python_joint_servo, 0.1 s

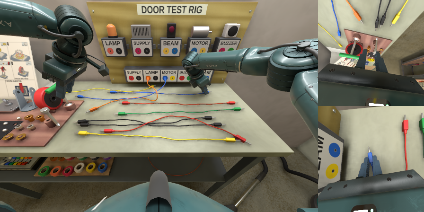R joints 107 15 -123 59 -93 90 -64, 620 -253 17, 14 -56 -82, -97 -24 0, 11. L joints 141 39 -128 107 -76 107 -40, 415 309 145, -1 57 -82, -100 0 1, 24. Torso joints 258. Base. Head 0 40. Camera 114 0 335, 77 0 -64, 0 -100 0
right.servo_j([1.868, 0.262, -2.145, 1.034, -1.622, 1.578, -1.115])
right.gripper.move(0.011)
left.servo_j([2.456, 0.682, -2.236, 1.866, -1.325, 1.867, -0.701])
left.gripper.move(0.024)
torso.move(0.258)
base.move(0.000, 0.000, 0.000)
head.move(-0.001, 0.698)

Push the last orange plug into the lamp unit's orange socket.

right.servo_j([1.887, 0.267, -2.140, 1.046, -1.621, 1.584, -1.133])
right.gripper.move(0.000)
left.servo_j([2.433, 0.661, -2.242, 1.840, -1.326, 1.864, -0.680])
head.move(-0.003, 0.697)
